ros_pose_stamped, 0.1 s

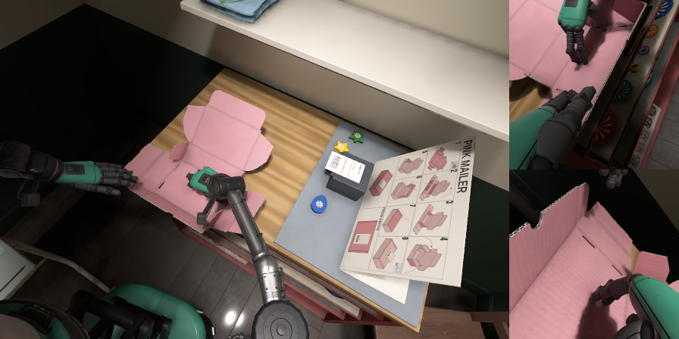R 548 -138 865, 17 -1 -99, 21 98 3, 96, tips 15 -12 123, 24 101 125, 6 106 125, -10 40 66, -21 39 60. L 402 126 931, -13 3 -99, -70 71 12, 30, tips 56 -104 75, 27 -143 97, 5 -154 101, -18 -145 97, -40 -123 85. Base. Camera 250 -365 1640, 49 12 -87, 33 -94 6
right_pose: {position: {x: 0.5478, y: -0.1384, z: 0.8651}, orientation: {x: 0.107, y: 0.991, z: 0.005, w: 0.083}}
right_gripper: {position: 0.0960}
right_thumb: {thumb_x: 0.0151, thumb_y: -0.0119, thumb_z: 0.1226}
right_index: {index_x: 0.0236, index_y: 0.1012, index_z: 0.1253}
right_middle: {middle_x: 0.0062, middle_y: 0.1062, middle_z: 0.1251}
right_ring: {ring_x: -0.0100, ring_y: 0.0402, ring_z: 0.0661}
right_little: {little_x: -0.0211, little_y: 0.0389, little_z: 0.0602}
left_pose: {position: {x: 0.4017, y: 0.1256, z: 0.9307}, orientation: {x: 0.381, y: -0.922, z: -0.042, w: 0.056}}
left_gripper: {position: 0.0298}
left_thumb: {thumb_x: 0.0557, thumb_y: -0.1037, thumb_z: 0.0748}
left_index: {index_x: 0.0267, index_y: -0.1432, index_z: 0.0967}
left_middle: {middle_x: 0.0046, middle_y: -0.1537, middle_z: 0.1014}
left_ring: {ring_x: -0.0175, ring_y: -0.1451, ring_z: 0.0974}
left_little: {little_x: -0.0402, little_y: -0.1231, little_z: 0.0853}
base: {forward: 0.0000, left: 0.0000, turn_left: 0.000}

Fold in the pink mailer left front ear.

right_pose: {position: {x: 0.5473, y: -0.1403, z: 0.8531}, orientation: {x: 0.106, y: 0.991, z: -0.004, w: 0.079}}
right_gripper: {position: 0.0857}
right_thumb: {thumb_x: 0.0159, thumb_y: -0.0076, thumb_z: 0.1234}
right_index: {index_x: 0.0241, index_y: 0.0912, index_z: 0.1273}
right_middle: {middle_x: 0.0063, middle_y: 0.1060, middle_z: 0.1251}
right_ring: {ring_x: -0.0103, ring_y: 0.0404, ring_z: 0.0659}
right_little: {little_x: -0.0204, little_y: 0.0396, little_z: 0.0594}
left_pose: {position: {x: 0.3622, y: 0.1271, z: 0.9086}, orientation: {x: 0.424, y: -0.900, z: -0.061, w: 0.079}}
left_gripper: {position: 0.0302}
left_thumb: {thumb_x: 0.0558, thumb_y: -0.1039, thumb_z: 0.0750}
left_index: {index_x: 0.0271, index_y: -0.1440, index_z: 0.0963}
left_middle: {middle_x: 0.0045, middle_y: -0.1537, middle_z: 0.1015}
left_ring: {ring_x: -0.0175, ring_y: -0.1452, ring_z: 0.0973}
left_little: {little_x: -0.0403, little_y: -0.1228, little_z: 0.0852}
base: {forward: 0.0001, left: 0.0000, turn_left: 0.000}
